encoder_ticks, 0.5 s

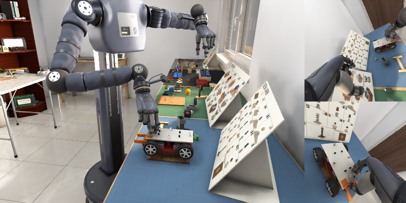R joints 22 35 -50 113 3 -90 76, 477 -189 857, 0 -1 -100, 91 -42 0, 32, tips 15 24 124, 25 71 125, 5 71 125, -10 42 58, -22 41 52. L joints 72 71 -66 136 69 -69 36, 430 200 1103, 1 0 -100, -87 50 0, 46, tips 15 -5 124, 15 -88 125, 6 -44 74, -10 -40 66, -22 -39 60. Torso joints 780. Base. Camera 995 -687 1216, -68 66 -33, 70 72 0
2295,2444,1476,3331,2078,1023,2913,32,15,24,124,25,71,125,5,71,125,-10,42,58,-22,41,52,2862,2852,1302,3591,2837,1269,2459,46,15,-5,124,15,-88,125,6,-44,74,-10,-40,66,-22,-39,60,780,0,0,2048

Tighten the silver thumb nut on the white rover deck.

2432,2671,1337,3297,2522,1525,2302,37,15,21,125,24,72,125,6,73,125,-10,40,66,-22,39,59,2864,2851,1303,3591,2838,1267,2459,46,15,-4,124,15,-88,125,6,-44,73,-10,-40,66,-22,-39,60,779,0,0,2048
